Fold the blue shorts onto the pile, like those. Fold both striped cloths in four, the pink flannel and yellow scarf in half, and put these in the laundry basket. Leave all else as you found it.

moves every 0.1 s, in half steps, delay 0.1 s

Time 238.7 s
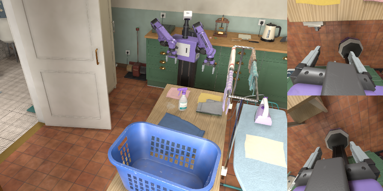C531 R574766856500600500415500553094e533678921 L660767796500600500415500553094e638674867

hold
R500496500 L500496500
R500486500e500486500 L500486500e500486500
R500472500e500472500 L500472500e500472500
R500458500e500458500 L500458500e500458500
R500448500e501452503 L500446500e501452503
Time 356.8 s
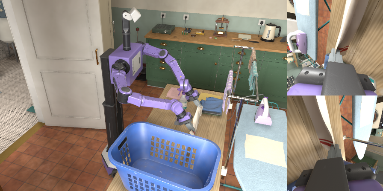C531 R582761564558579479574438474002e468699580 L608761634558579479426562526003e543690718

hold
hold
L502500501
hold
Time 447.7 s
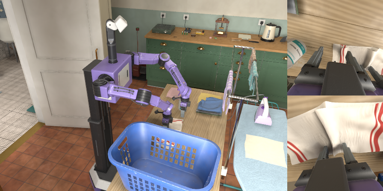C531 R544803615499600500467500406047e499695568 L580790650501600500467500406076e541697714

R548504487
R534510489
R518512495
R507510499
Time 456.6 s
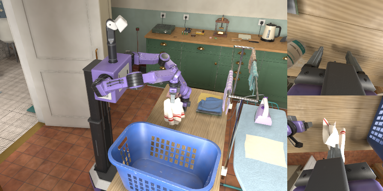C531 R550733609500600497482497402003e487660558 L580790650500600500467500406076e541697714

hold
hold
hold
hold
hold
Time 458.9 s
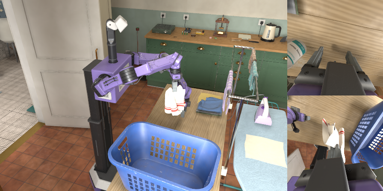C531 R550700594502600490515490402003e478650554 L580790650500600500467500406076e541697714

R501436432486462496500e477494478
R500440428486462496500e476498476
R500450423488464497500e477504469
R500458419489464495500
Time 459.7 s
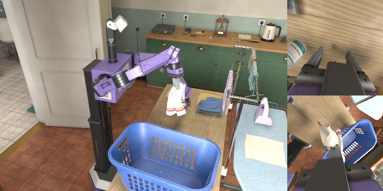C531 R550681564518596479559472424003e467654540 L580790650500600500467500406076e541697714

R499496392488466488500e461552442
R499496387488466488500e458552448
R500496385488466488500
R502498386488466488500
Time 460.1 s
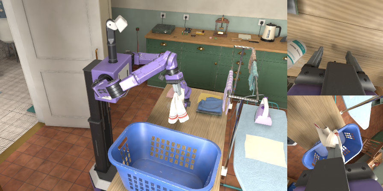C531 R550681543530593477571462441003e459663530 L580790650501600500467500406076e541697714

R506498386487468485500
R510500388488472483500
R514506383488482483500e471542476
R519510381490490482500e480538482
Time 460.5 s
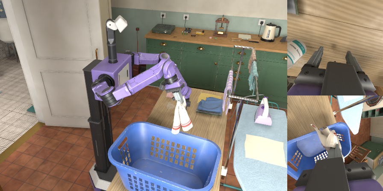C531 R551681522543588478577452459003e453671524 L580790650501600500467500406076e541697714

R524518381490494482500e489534486
R529522390489494482500e492530490
R529528408489494482500
R531530428490496482500
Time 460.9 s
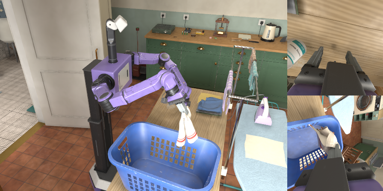C531 R555684502552582475574443464003e452675523 L580790650501600500467500406076e541697714

R529540447493498486500
R528550462496500489500
R527566471497500492500
R527580475497500492500
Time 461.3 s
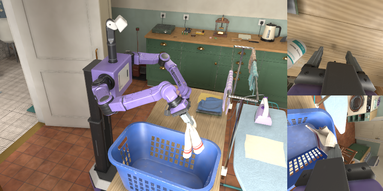C531 R560691491559576473569435468003e451680522 L580790650501600500467500406076e541697714

R523594478497500492500e496538494
R520604481496500494500e494542495
R518614484496498494500e498542495
R516612490496498494500e495536496
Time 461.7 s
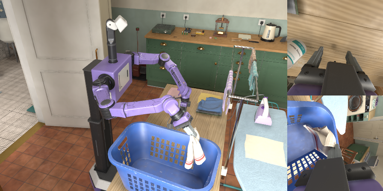C531 R565710486562573471566431470003e451688521 L580790650501600500467500406076e541697714

R510578493
R503534499499500497500
hold
hold
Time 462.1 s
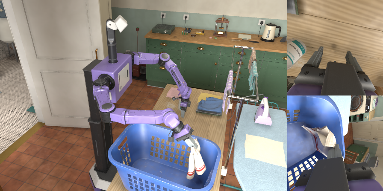C531 R567723484564571471565429471003e451691520 L580790650500600500467500406076e541697714

R499498502
hold
hold
hold
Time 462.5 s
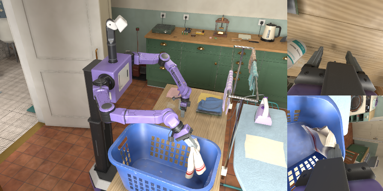C531 R567723484564571471565429471003e450691520 L580790650500600500467500406076e541697714

hold
hold
hold
hold
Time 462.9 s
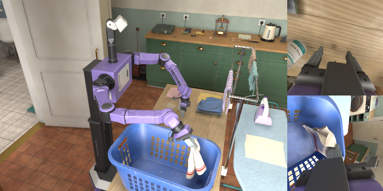C531 R567723485564571471565429471003e450691520 L580790650500600500467500406076e541697714

hold
hold
hold
hold
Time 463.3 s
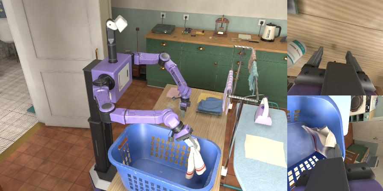C531 R567723484564571471565429471003e450691520 L580790650500600500467500406076e541697714

hold
hold
hold
hold
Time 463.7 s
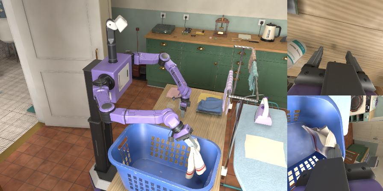C531 R567723485564571471565429471003e450691520 L580790650500600500467500406076e541697714

hold
hold
Re497480501
Re497466501
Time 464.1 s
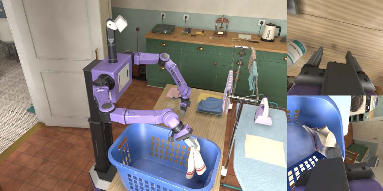C531 R567723485564571471565430471003e450690520 L580790650500600500467500406076e541697714

R500498500e499460502
Re498462504
Re502458505
Re504460506
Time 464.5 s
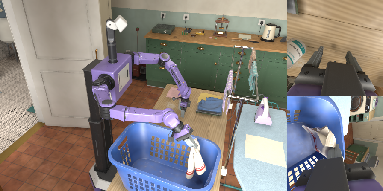C531 R567723485564571471565429471003e450682521 L580790650500600500467500406076e541697714

Re503460508
Re507460510
Re508456512
Re509458513
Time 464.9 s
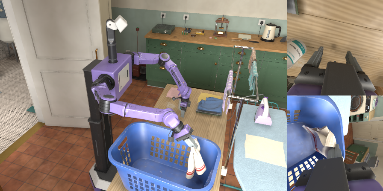C531 R567723485564571471564429471003e451677522 L580790650500600500467500406076e541697714

Re509462513
hold
hold
hold
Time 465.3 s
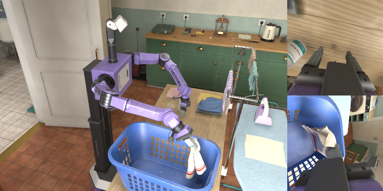C531 R567723485564571471565429471003e453670524 L580790650500600500467500406076e541697714

hold
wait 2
R505520498
R511540494500500500500
R514554493501500503500
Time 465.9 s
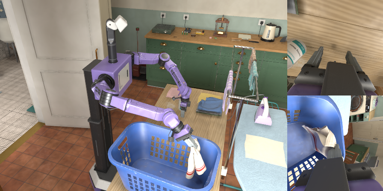C531 R568725484564571471565430471003e454671525 L580790650501600500467500406076e541697714

R514556493
R511558496
R506560496501500503500
R503560499
